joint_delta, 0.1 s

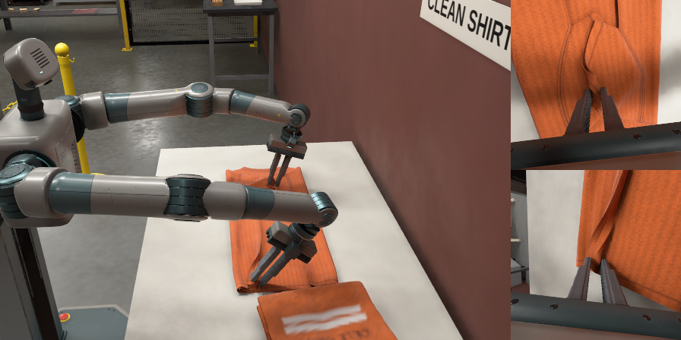R joints 98 20 -129 46 -48 105 -73, 649 -287 828, -59 0 -80, 80 1 -59, 19. L joints 93 14 -104 37 -71 100 -67, 743 215 832, -31 0 -95, -95 -1 31, 19. Torso joints 585. Base. Camera 565 -1336 1733, 6 87 -48, 100 -8 -1

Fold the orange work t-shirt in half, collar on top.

R536537504598480420543500 L510532503573488453537505 B500500500
